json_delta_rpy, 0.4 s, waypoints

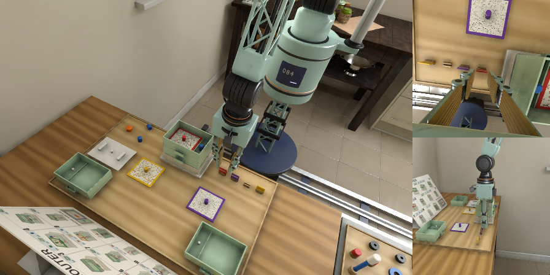R 772 -59 57, -1 0 -100, 1 -100 0, 37. Base. Camera 1316 78 784, -63 -26 -73, -47 88 9

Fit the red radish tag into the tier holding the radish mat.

{"arm": {"position": {"x": 0.1, "y": 0.1, "z": -6.1}, "rotation": {"roll": 0.0, "pitch": -0.2, "yaw": 0.0}}}
